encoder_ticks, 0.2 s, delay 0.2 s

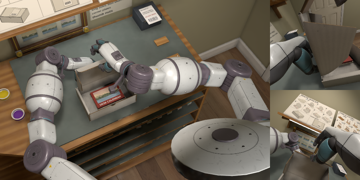R joints 86 29 -63 123 6 -83 73, 741 58 1122, 56 20 -80, 82 0 57, 40, tips 21 28 153, 29 88 154, 5 88 154. L joints 86 25 -58 58 106 -80 -56, 813 75 874, -28 -18 -94, -14 98 -14, 45, tips 21 -25 153, 30 -91 154, 6 -91 154. Torso joints 462. Base. Camera -50 345 2261, 45 -26 -85, -46 -89 3
3026,2377,1330,3448,2112,1098,2884,40,21,28,153,29,88,154,5,88,154,3032,2338,1389,2711,3253,1134,1416,45,21,-25,153,30,-91,154,6,-91,154,462,0,0,2048

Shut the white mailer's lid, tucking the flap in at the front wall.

3071,2340,1381,3336,2316,1067,2830,40,21,28,153,29,89,154,5,88,154,3031,2338,1389,2711,3253,1135,1416,46,21,-25,153,30,-91,154,6,-91,154,462,0,0,2048
